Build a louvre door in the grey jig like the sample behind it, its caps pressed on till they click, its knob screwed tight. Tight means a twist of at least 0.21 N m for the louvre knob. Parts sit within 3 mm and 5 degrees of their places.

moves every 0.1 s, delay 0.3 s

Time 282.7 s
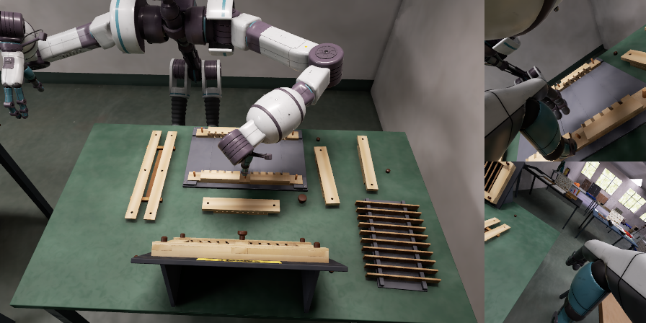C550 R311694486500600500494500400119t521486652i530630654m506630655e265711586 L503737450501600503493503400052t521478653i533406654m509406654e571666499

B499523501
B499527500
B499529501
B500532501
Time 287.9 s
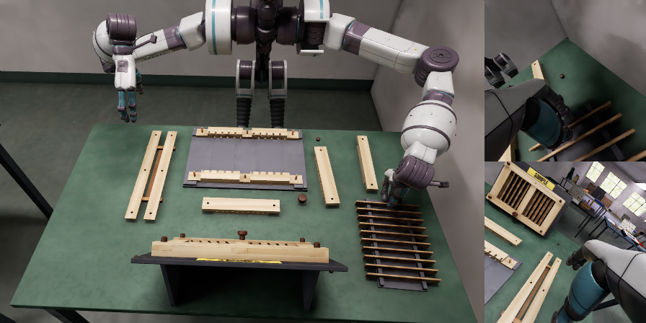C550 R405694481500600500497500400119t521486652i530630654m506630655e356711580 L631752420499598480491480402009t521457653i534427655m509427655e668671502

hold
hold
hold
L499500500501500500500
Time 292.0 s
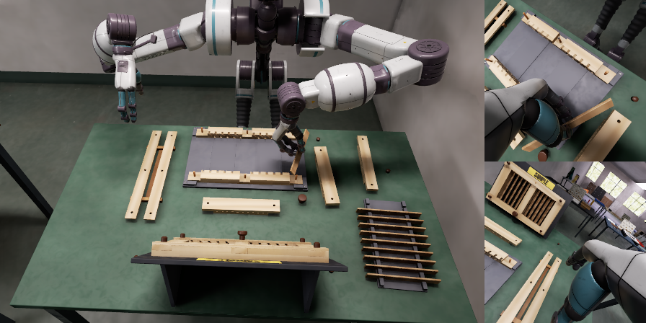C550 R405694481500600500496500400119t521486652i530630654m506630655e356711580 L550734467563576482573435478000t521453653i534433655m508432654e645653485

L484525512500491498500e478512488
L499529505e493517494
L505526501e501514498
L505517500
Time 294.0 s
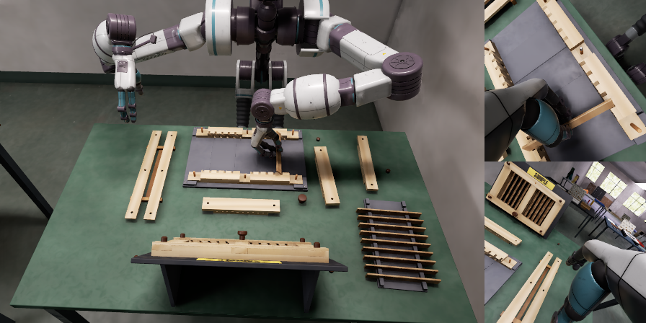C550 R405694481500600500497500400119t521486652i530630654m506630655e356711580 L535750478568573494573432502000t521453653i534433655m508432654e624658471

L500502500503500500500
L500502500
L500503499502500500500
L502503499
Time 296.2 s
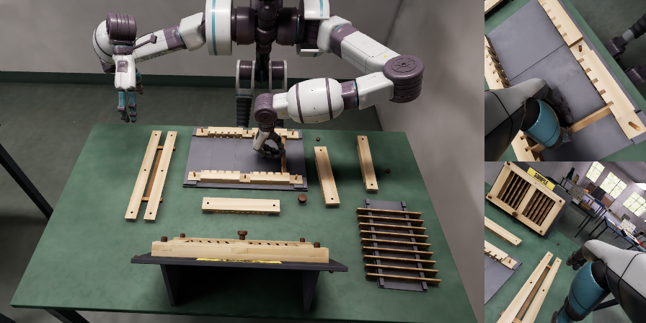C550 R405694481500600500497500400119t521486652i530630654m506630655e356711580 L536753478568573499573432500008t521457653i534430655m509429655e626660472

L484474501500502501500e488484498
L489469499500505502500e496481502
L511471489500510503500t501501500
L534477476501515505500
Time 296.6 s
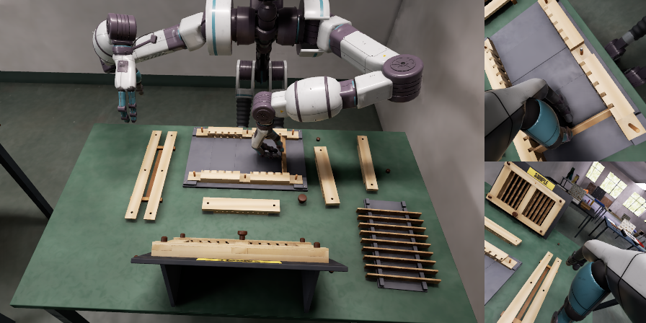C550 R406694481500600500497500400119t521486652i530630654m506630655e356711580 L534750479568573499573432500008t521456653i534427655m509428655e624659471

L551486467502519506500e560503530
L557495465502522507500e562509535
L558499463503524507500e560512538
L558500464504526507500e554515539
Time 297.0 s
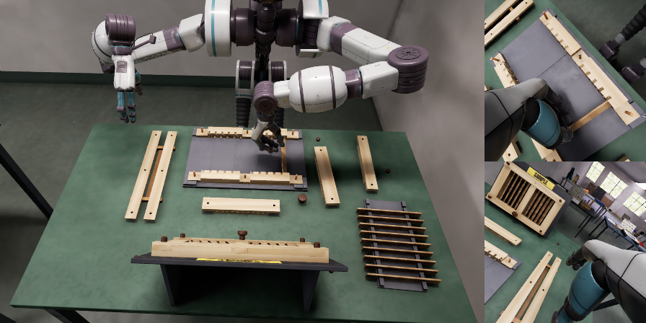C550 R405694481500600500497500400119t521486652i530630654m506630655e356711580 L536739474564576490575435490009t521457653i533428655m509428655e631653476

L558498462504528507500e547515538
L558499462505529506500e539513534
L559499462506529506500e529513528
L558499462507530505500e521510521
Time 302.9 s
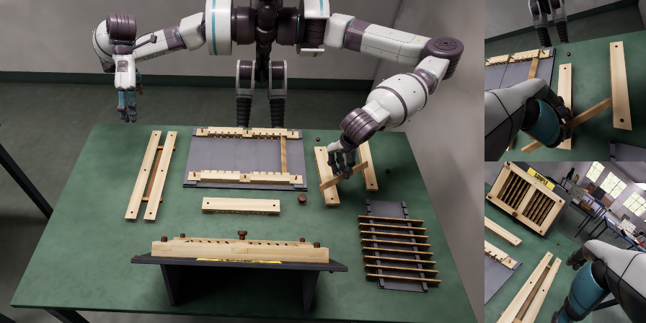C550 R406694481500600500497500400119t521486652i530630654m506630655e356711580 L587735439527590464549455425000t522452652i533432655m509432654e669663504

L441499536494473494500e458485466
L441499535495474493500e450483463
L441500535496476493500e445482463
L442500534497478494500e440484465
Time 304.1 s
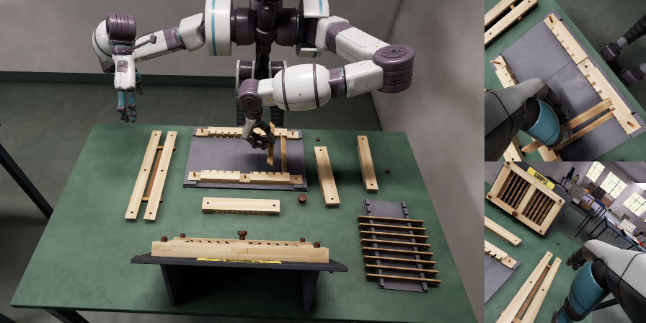C550 R405694481500600500496500400119t521486652i530630654m506630655e356711580 L525738478571570496570429496000t522452652i533432655m509432654e614649469

hold
hold
Li498510496
L500500499
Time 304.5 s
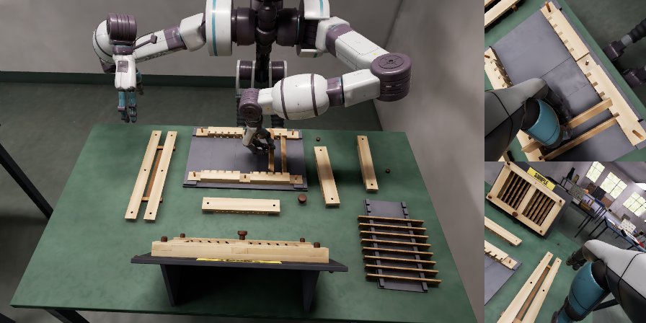C550 R406694481500600500497500400119t521486652i530630654m506630655e356711580 L527747479571570497570429497000t522452652i533432655m509432654e613655468

hold
hold
L500500499
hold
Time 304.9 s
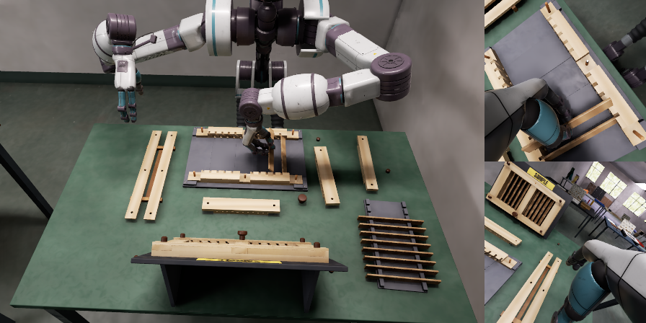C550 R405694481500600500497500400119t521486652i530630654m506630655e356711580 L527747478571570497570429497000t522452652i533432655m509432654e613656468

hold
hold
L501503500499499502500e504499501
L502505501498499503500e508500503
L503506501498499503500e507501502
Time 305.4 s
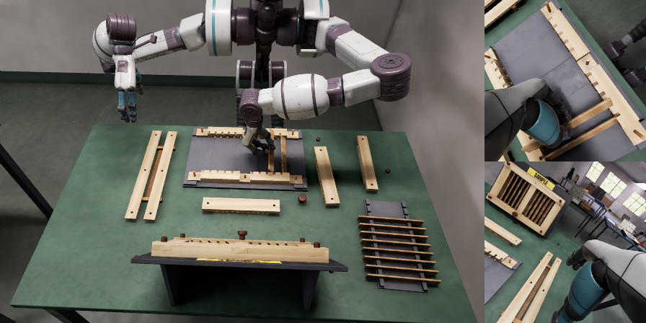C550 R405694481500600500497500400119t521486652i530630654m506630655e356711580 L527747478571570497570429497000t522452652i533432655m509432654e614656468

L503508501e505504501
Re499498499 L500501498498499501500e501498501
L500505501
L500501501498501500500
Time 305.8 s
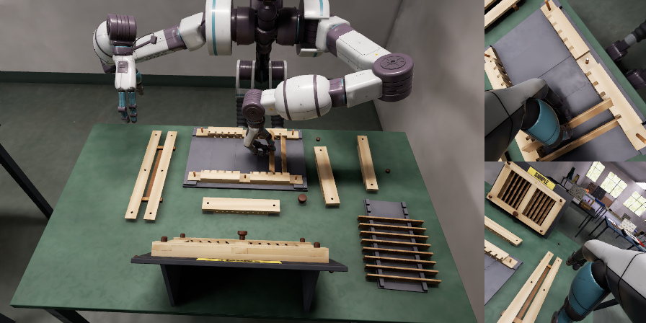C550 R406694481500600500497500400119t521486652i530630654m506630655e356711580 L527749479569572496572431500000t522452652i533432655m509432654e616657468

L501503502
L502502503
L502501503500501500500
L502502502501501500500
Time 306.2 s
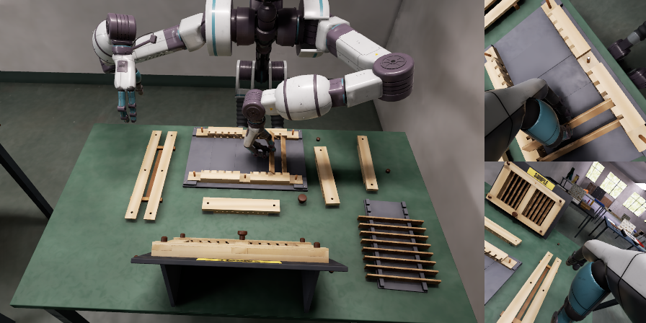C550 R405694481500600500497500400119t521486652i530630654m506630655e356711580 L528750479569572495572431501000t521452652i533432654m509431654e616656469

L501502501502500500500
L500502500503500500500
L499502500
L500502500502500500500
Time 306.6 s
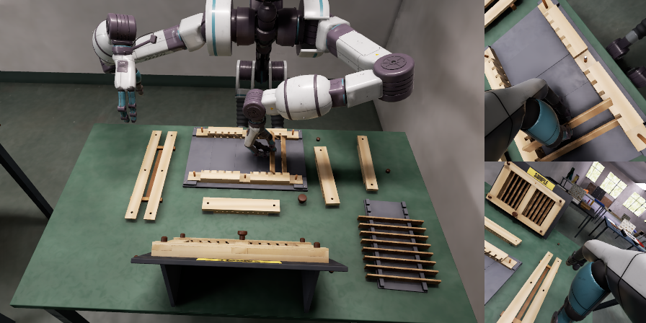C550 R405694481500600500497500400119t521486652i530630654m506630655e356711580 L528751479569572495573431500000t521452652i533432654m509432654e616657469

L502503499501499500500
L504504499501498500500
L505505499
L504504499501499500500
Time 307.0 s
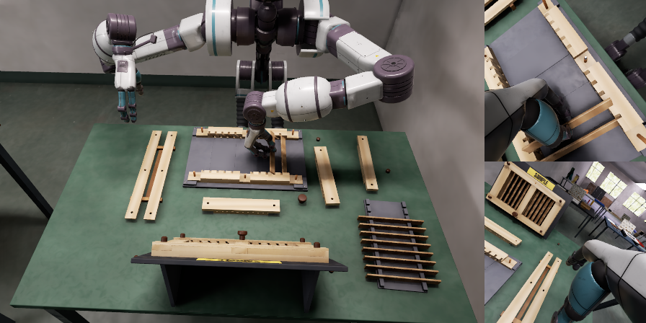C550 R405694481500600500497500400119t521486652i530630654m506630655e356711580 L528752479569573497573431498000t521453652i533432654m509432654e616658469

hold
hold
hold
hold
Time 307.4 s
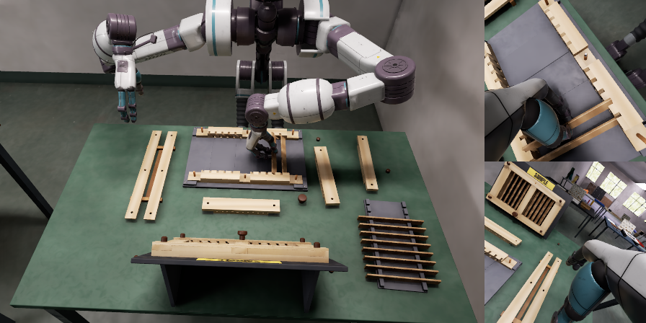C550 R406694481500600500497500400119t521486652i530630654m506630655e356711580 L530753479569573499573431499000t521453652i533432654m509432654e618659469

hold
L500500501
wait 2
Lt502489496i499507497m500506497
Lt501496499i500502499m500502499
Lt500501500i500499500m500499500
hold
Lt500501500i499499500m500499500
Li500499500m500499500
L498499500t500501500i500499500m500499500
L492492500
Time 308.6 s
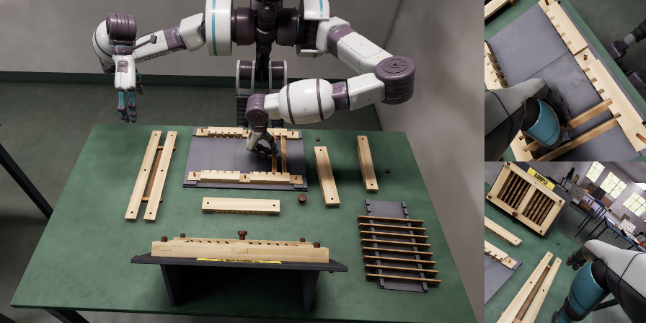C550 R405694481500600500497500400119t521486652i530630654m506630655e356711580 L530753479569573499573431498004t521455653i534431655m509430654e618659469

L486484501
L484475501500502500500i500499500m500499500e488485498
L489471500500505501500i500498500e495483501
L508470489500509503500m500499500e517483509
L530476477501512505500m500499500e543492518
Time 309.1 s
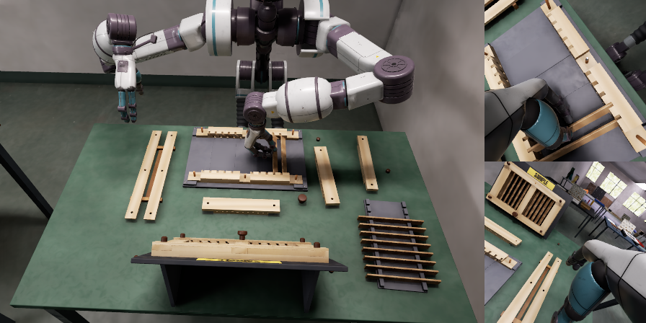C550 R406694481500600500497500400119t521486652i530630654m506630655e356711580 L527750479569573499573431498006t521456653i533430655m509429654e616658468

L547484466501516506500t500501500e560499525
L554494464502519506500e563509528
L556498463502521506500e560512531
L555500463503523506500e557515533
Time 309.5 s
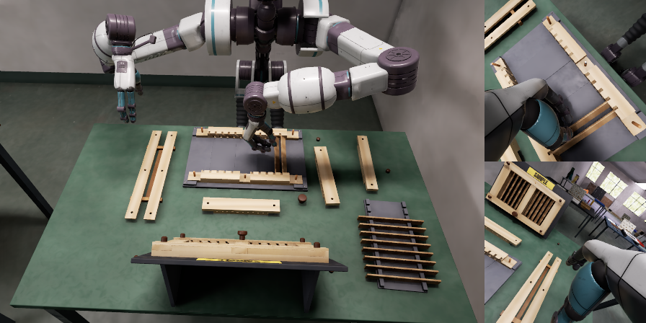C550 R405694481500600500497500400119t521486652i530630654m506630655e356711580 L529739475565575491574434490007t521456653i533428655m509428654e622652472

L555499462504524507500e551514534
L555498462505525507500e545514533
L556499462505526506500e535512529
L556500462505527505500e528511525
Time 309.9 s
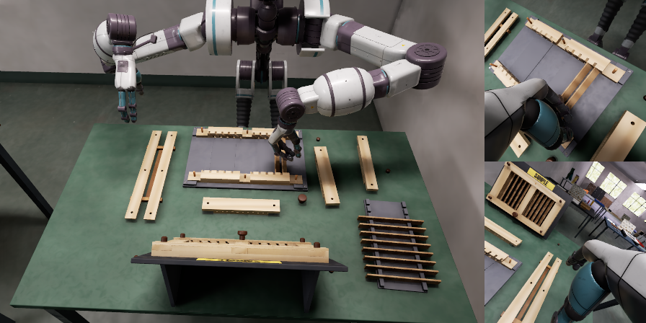C550 R406694481500600500497500400119t521486652i530630654m506630655e356711580 L551738460553582477574442466009t521457653i533428655m509428654e647657485

L556499461506527505500e521508519
L555498460507527504500
L555499460508527503500
L554500460508526502500e499506498
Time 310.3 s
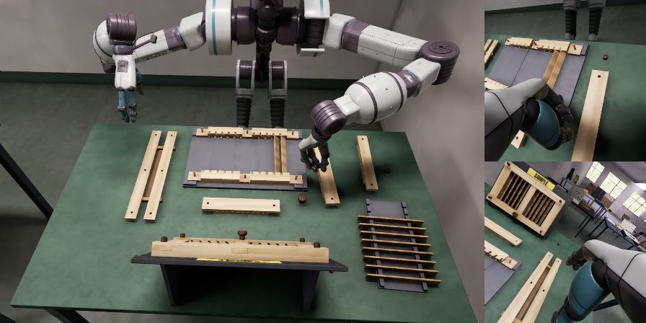C550 R406694481500600500497500400119t521486652i530630654m506630655e356711580 L573737445533588467562453437009t521457653i533428655m509428654e663662498

L554500459508525501500e495501495
L554499459507524500500e490501489
L553498459507523500500e487499487
L552502461507521499500e484501484
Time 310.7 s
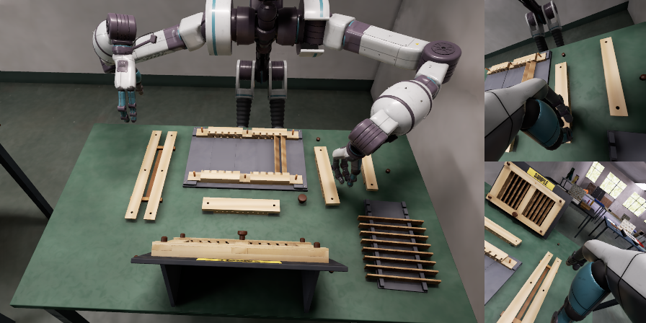C550 R405694481500600500497500400119t521486652i530630654m506630655e356711580 L594737429514594469537466414009t521457653i533428655m509428654e667665502

L547504462505517498500e482500483
L540512468504514497500e481503482
L527519477502511497500
L515526488502508497500
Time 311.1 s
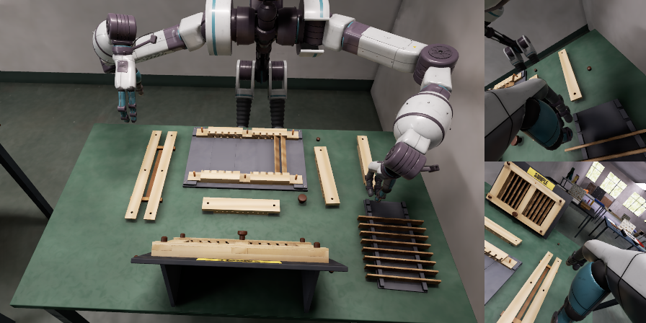C550 R405693481500600500497500400119t521486652i530630654m506630655e356711580 L616737414501597476508476403009t521457653i533428655m509428654e662666497

L505529495
L500526498
L499517499
hold
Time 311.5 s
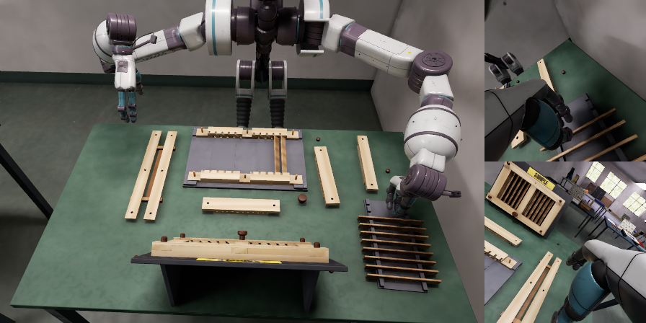C550 R405694481500600500497500400119t521486652i530630654m506630655e356711580 L629744405499598482492482402009t521457653i533428655m509428654e657669491

L499500500
hold
L499500500500501500500
hold
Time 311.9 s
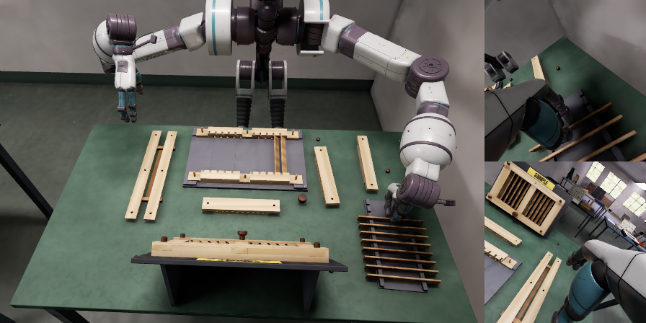C550 R406694481500600500497500400119t521486652i530630654m506630655e356711580 L629751404500598482491482402009t521457653i533428655m509428654e656672490

hold
L501506500
L501511499
L502515499499500500500e499502499
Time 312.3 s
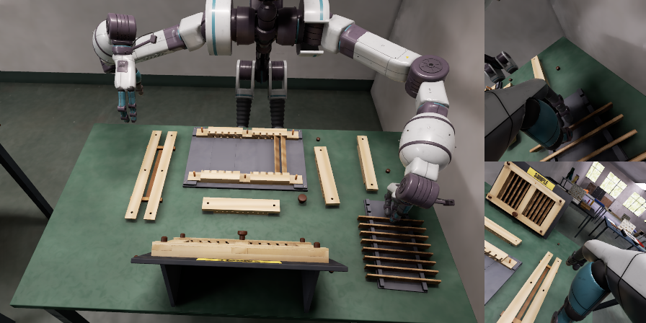C550 R405694481500600500497500400119t521486652i530630654m506630655e356711580 L629751404500598482490482402009t521457653i533428655m509428654e656672490

L501513499499500501500e500502500
L501507500
L500503500
hold
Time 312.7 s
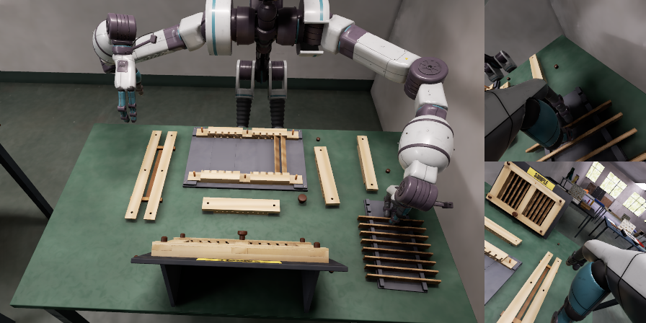C550 R405694481500600500497500400119t521486652i530630654m506630655e356711580 L629755404500598481490482402009t521457653i533428655m509428654e655674490

hold
Lt500499500i500502500m500502500
Lt500496500i500505500m500505500
hold
Li500506500m500505500
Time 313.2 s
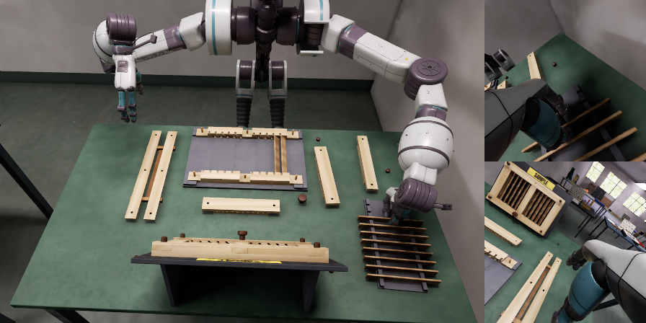C550 R405694481500600500497500400119t521486652i530630654m506630655e356711580 L629757404499598481490481402009t521457653i533428655m509428654e655674490

Lt501497499i500502499m500501499
Lt501490497i499505498m500504497
Lt502484494i498507496m499507495
Lt502484494
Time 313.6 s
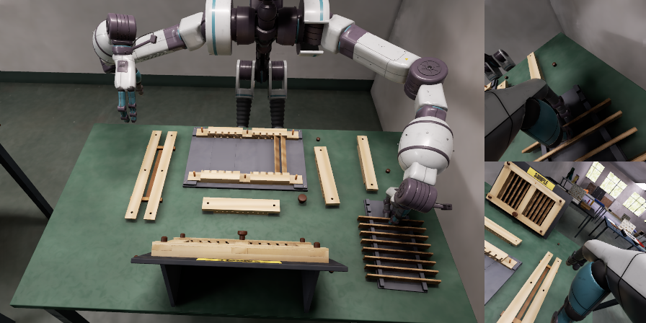C550 R405694481500600500497500400119t521486652i530630654m506630655e356711580 L629757404499598481490481402004t521455653i534431655m509431655e655674490

Lt502484495i498509497m499508497
hold
Li498510497
Lm499509496
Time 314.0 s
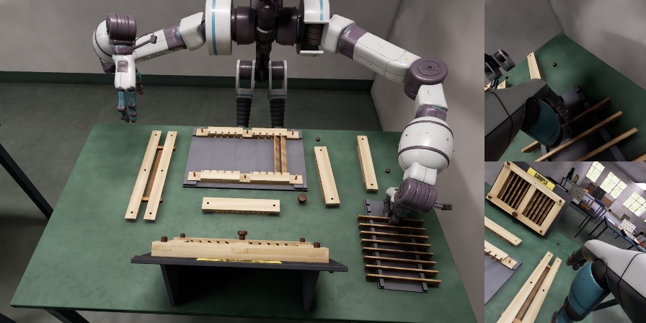C550 R405694481500600500497500400119t521486652i530630654m506630655e356711580 L630757404499598481490481402001t521452652i534431654m509431654e655674490

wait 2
L500492500
L500482500
L500474500499499500500
L498470502499497500500
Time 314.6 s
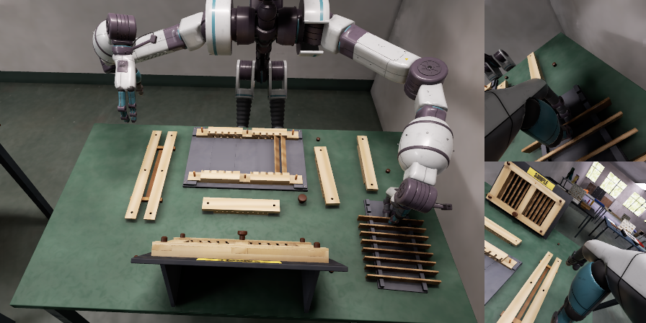C550 R405694481500600500497500400119t521486652i530630654m506630655e356711580 L630757404499598481490481402000t521452653i534432655m509432655e655674490

L490465508498493500500e508483508
L478461516496489500500
L461471527494484500500
L449487536494481500500e517495517
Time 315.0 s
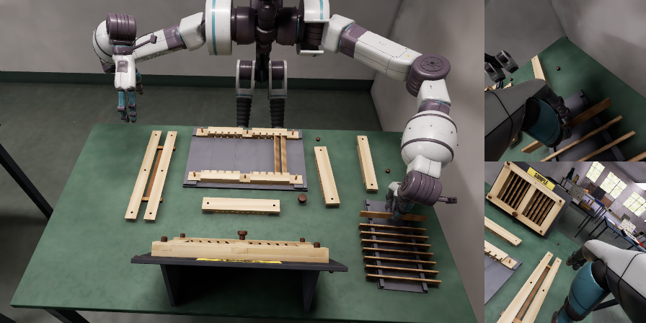C550 R405694481500600500497500400119t521486652i530630654m506630655e356711580 L629748404500598480492480402000t521452653i534432655m509432654e657671491

L443497540494479500500e514497514
L441498540493478500500e512496513
L440499541492476500500e508497509
L440498541492475499500e504495504
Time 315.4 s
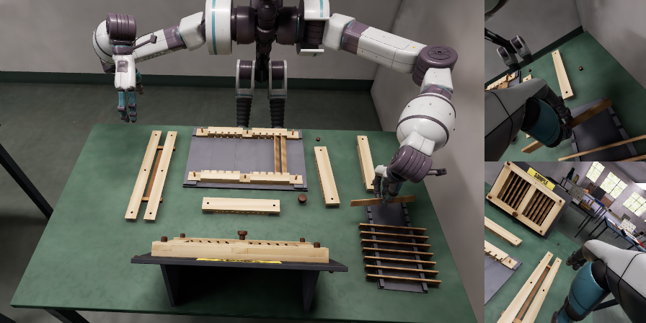C550 R405694481500600500497500400119t521486652i530630654m506630655e356711580 L616737413506596473511472405000t521452653i534432655m509432654e663666497

L440500542492474498500e498494498
L439500541493474497500e491495491
L438498540493473496500e483491484
L439501540493473495500e476490478
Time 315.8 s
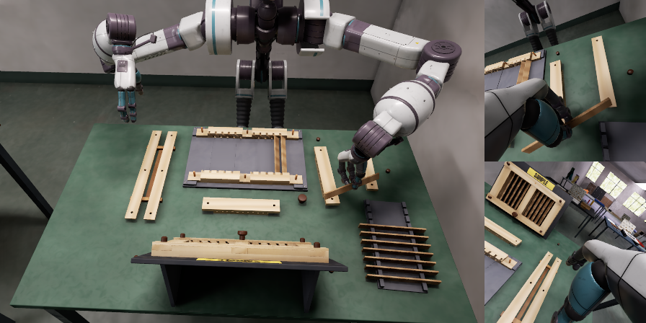C550 R405693481500600500497500400119t521486652i530630654m506630655e356711580 L592736428519592465540460417000t521452653i534432655m509432654e666663501

L439500539494473495500e467485473
L439499539495474494500e457482468
L439499539496475494500e450483466
L439500538496476493500e443485465
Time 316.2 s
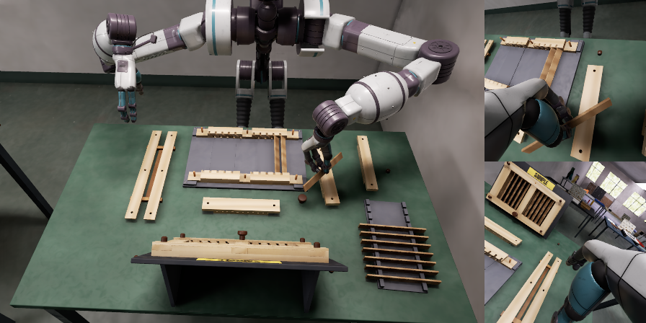C550 R406694481500600500497500400119t521486652i530630654m506630655e356711580 L569735444540585466563448442000t521452653i534432655m509432654e659660495

L440500538497477493500e438485467
L441500538498479494500e433486470
L443502537499482495500e435489475
L449506534499484496500
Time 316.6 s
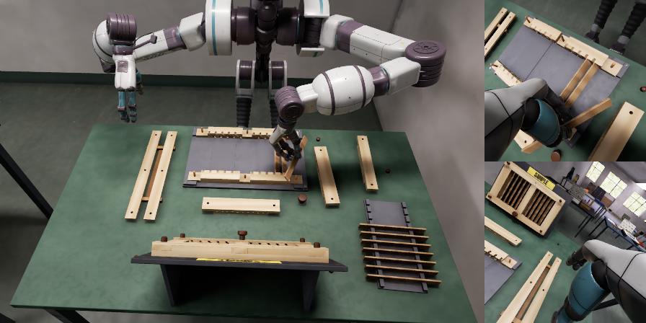C550 R405694481500600500496500400119t521486652i530630654m506630655e356711580 L546734460558578477572437471000t521452653i534432655m509432654e639653481

L466518526500488496500
L483525515500492498500
L498530506
L505527502e500513497
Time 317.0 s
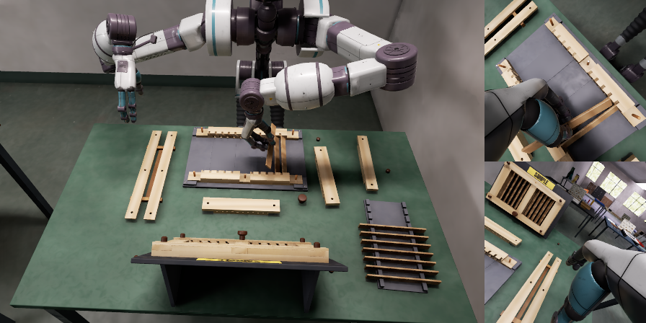C550 R405694481500600501497501400119t521486652i530630654m506630655e356711580 L523735475569572492571430492000t521453653i534432655m509432654e612648469

L505517500e502507500
hold
L500503501500500500500
hold
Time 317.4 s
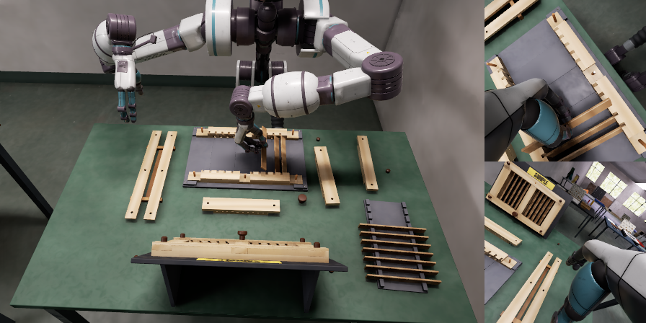C550 R406694481500600500497500400119t521486652i530630654m506630655e356711580 L520745479572570497570428497000t521453653i534432655m509432654e606654466

hold
hold
L501502501499500502500
L501504502498500503500
